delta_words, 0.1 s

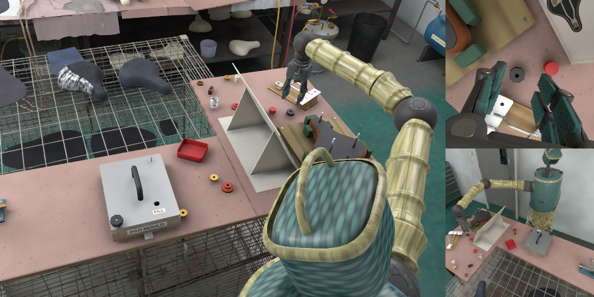R 347 928 1291, 0 100 -1, -85 0 53, 49. Base. Camera 1906, 5 69 72, 100 -7 0

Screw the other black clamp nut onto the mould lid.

R right 9 down 28 away 9 ccw 4
